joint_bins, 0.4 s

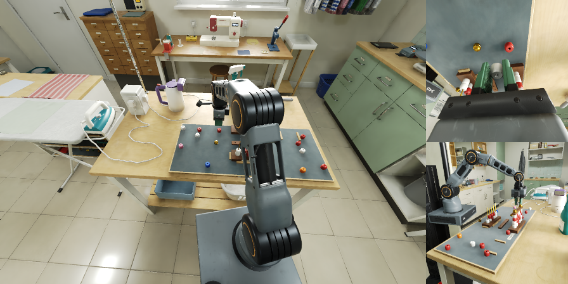R joints -3 37 82 0 61 -74, 590 32 124, 1 0 -100, 98 -22 1, 23. Torso joints 510. Base. Camera 15 154 672, 63 -10 -77, -16 -99 0

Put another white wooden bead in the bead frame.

159 76 190 128 118 97 0 128 128 128 128
